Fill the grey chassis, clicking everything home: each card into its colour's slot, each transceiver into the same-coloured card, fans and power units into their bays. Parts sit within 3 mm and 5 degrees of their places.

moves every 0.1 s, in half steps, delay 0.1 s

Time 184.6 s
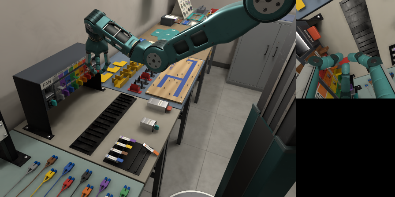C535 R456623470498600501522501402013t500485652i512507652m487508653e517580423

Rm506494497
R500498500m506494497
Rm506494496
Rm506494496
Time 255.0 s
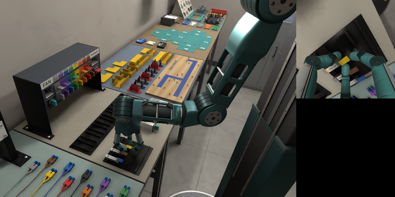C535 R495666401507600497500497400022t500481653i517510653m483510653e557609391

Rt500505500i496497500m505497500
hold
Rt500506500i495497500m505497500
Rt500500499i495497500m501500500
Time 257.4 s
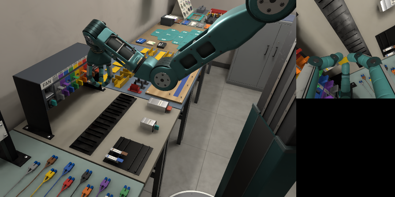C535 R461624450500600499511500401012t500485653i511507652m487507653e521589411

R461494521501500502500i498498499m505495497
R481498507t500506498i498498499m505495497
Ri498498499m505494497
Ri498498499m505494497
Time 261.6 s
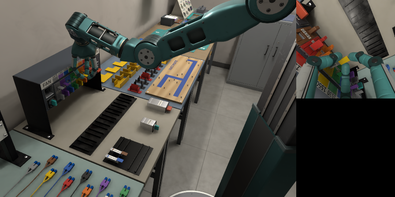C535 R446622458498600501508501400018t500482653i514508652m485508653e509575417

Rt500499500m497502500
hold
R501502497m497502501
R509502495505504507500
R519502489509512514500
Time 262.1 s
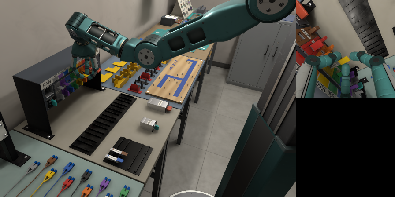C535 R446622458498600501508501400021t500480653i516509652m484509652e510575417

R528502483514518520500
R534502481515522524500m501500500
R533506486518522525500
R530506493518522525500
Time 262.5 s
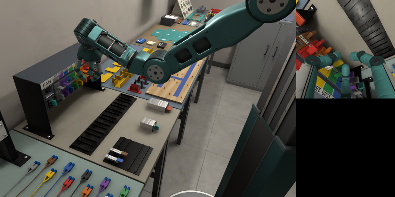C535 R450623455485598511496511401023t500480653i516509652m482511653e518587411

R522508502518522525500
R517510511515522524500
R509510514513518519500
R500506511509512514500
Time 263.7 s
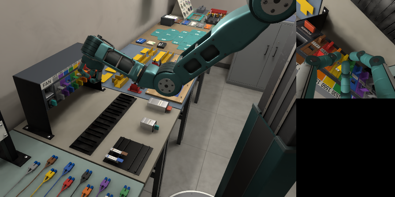C535 R448624459466588532471523407014t500480653i516509652m494504647e524592406

R473504508m482510508
Rm478513509
Rm475515510
Rm472516511
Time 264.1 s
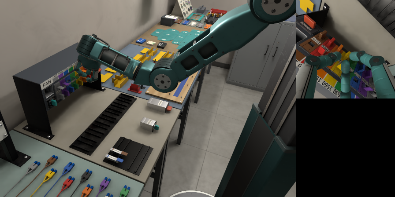C535 R445624459467588532471523407013t500480653i516509652m495503646e521590407

R487504505m470517511
R506504498m468519511
R529506487m466520510
R553508470m468518508
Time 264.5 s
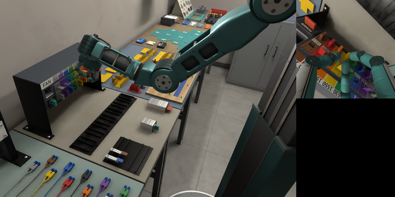C535 R447624459466588533471523407017t500480653i516509652m489506650e522591407

R571510455499498496500m477513504
R576516440497496491500m505497499
R567524426491494486500m520489496
R553534418487492481500m521488495
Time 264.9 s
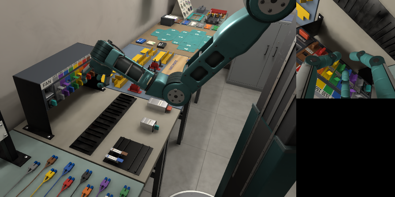C535 R459627450468589531473523406039t500480653i516509652m462522658e534600402

R541540416486488480500
R533542417486488480500
R533542415486488480500
R536540414483488478500m501499499
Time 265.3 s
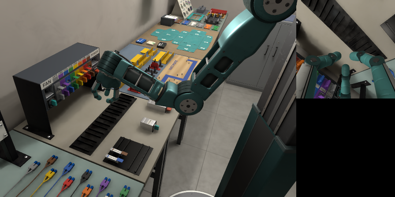C535 R469634433478595520482517403023t500480653i516509652m482510653e541603396

R538540413484488480500
R538540413486488480500
R536540414486488480500
R534540419484490480500
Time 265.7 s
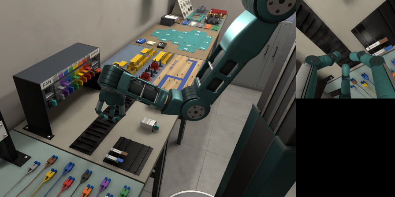C535 R477643414491599509493508401022t500480653i516509652m483510652e545605392

R532538424485490482500
R527530435488492485500
R522522451491494488500
R512512474495496493500
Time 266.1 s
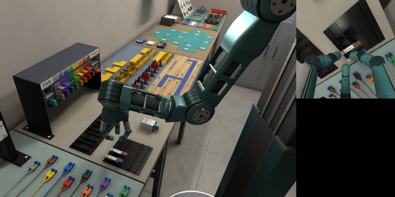C535 R484651398503600499500499400022t500480653i516509652m483510652e547606389

hold
hold
R498500501
R502504499
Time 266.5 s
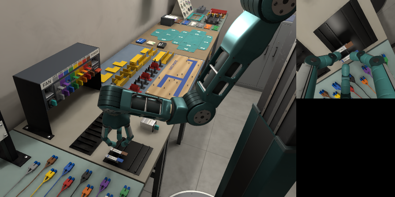C535 R486652394507600497502497400022t500480653i516509652m483510652e547606388

R523524494500504500500
R541544491500506500500
R534550494500506500500
R515544499
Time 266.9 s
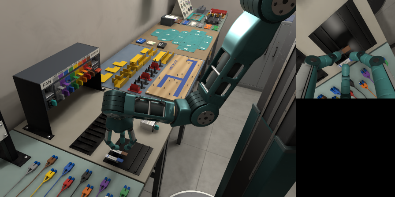C535 R490657393507600497500497400022t500480653i516509652m483510652e551607388

R502538499
R498534501
R498520501
hold
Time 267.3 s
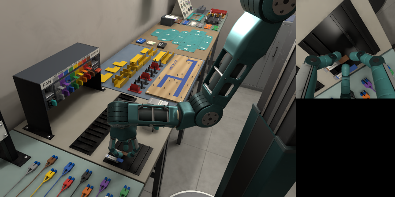C535 R492666393506600497498497400022t500480653i516509652m483510652e553607388

hold
hold
hold
Rt500506499i496498500m503498500
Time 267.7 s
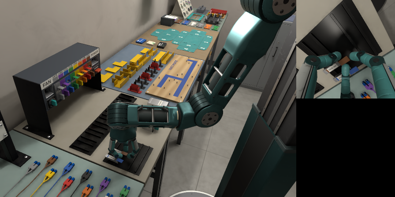C535 R492666393506600497498497400022t500480653i516509652m483510652e553607388

hold
Rt500505500i496498500m504498500
Rt500499500i495497500m499500500
Rt500502499i496498498m503498498
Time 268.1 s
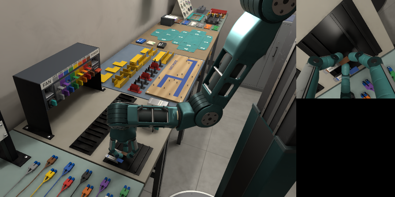C535 R492666393506600497498497400016t500485653i513508653m485509653e553607388

Rt500505498i495497497m506497497
R500486500t500504498i498499498m505497498
R500458500t500504498
R495436517m503497499
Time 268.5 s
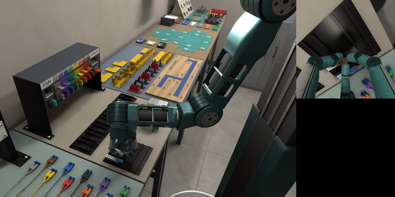C535 R492664393506600497498497400013t500485652i511506652m486508652e553607388

R486426543501498502500m503497499
R479432570501496502500m504497498
R473446589501496502500
R472456598501496502500m504496497
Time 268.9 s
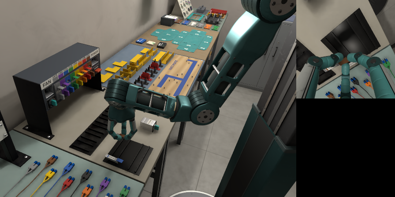C535 R489650403505600497500497400013t500485652i511506652m486508652e551607390

R471460600501494504500m504496498
R471460600t500505498i498498499m504496498
R471460600503496503500m504496498
R470460598503496503500m504496498
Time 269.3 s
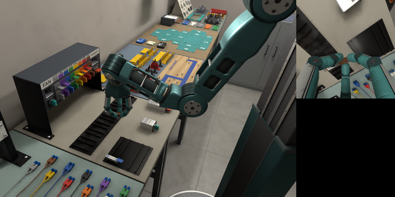C535 R483641425503600498503497400013t500486652i511506652m486508652e544605397

R470462598501496504500m504495497
R471460600501496504500m504495497
R471460600501494504500m504495497
R471460600503494503500m504495498
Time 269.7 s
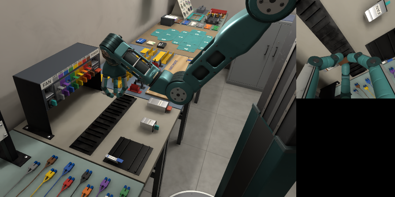C535 R477633446501600498507498400012t500486652i511506652m486508652e536600406

R471460600503496503500m504495498
R465462596501496504500i499499499m504495498
R457466591501496504500i499499499m504495497
R450476572m504495497
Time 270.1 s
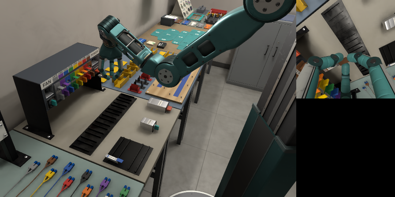C535 R470625467499600499510499401012t500486652i511506651m486508652e527591418

R447488547i499499500m504495497
R458496524i499499500m504495498
R479498508i499499500m504495498
Rt500504498i500499500m503496498
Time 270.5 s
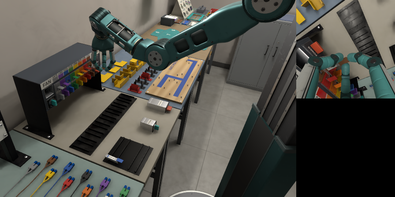C535 R461623476499600499511499401013t500486652i511507652m486508652e519580426

Rt500503499i500499500m503496498
R502500499501500502500i500499500m503496498
Rt500504498m503496498
Ri500499500m503496498
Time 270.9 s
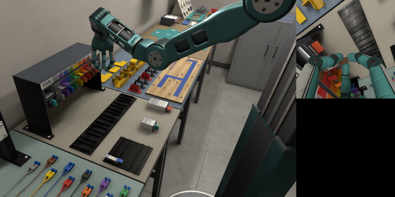C535 R461623476498600500511500401013t500485652i512507652m486508652e519580426

R497502499i500499499m503496498
R494502502501502502500i499499499m503496498
R492502503m503496498
R491500503m504496498
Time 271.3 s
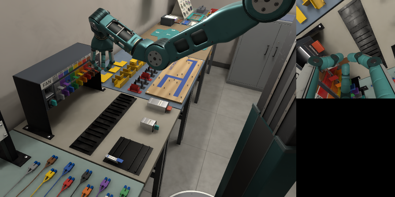C535 R460623476498600500510500401013t500486652i512507652m486508652e519580426

R491500503m504496498
R492498503m504496498
R494498502m504496498
Rt500503499i499499500m504496498
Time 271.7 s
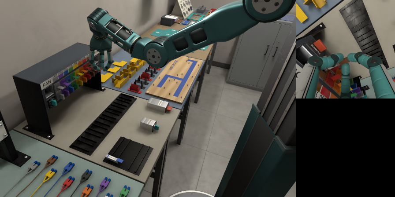C535 R459623477498600500510500401013t500486652i512507652m486508652e517579426

Ri499498500m504496498
Rt500504498i498498499m505495497
Ri497498499m504495497
R502500499m504495497
R511500496m504495498
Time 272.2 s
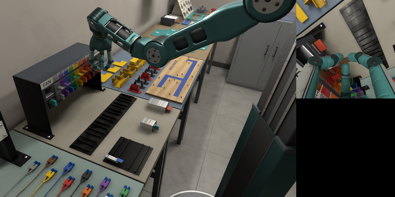C535 R458623477498600500510500401013t500486652i512507652m486508652e517578426

R514500493i498498499m504495498
R511500494t500503499i500499500m503496498
Rm503496498
Rt500504499m503496498
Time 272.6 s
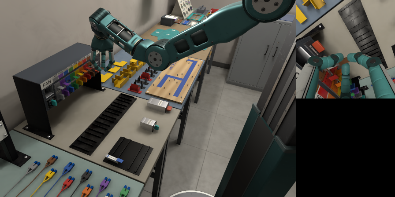C535 R460623476497600500510501401013t500486652i511507652m486508652e519581425

Rm503496498
R499500503501500502500i500499499m503496498
R495500504500498504500i500499499m503496498
R493500505500498506500i500499499m504496498
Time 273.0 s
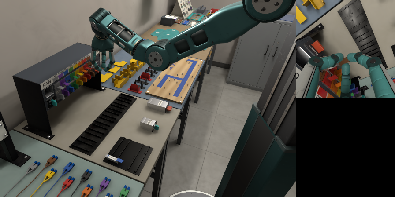C535 R460623476497600500510501401013t500486652i512507652m486508652e519581425

R493500505i499499500m504496498
R493500505i499499500m504496498
R492498503i499499500m504496498
R494500502m504496498
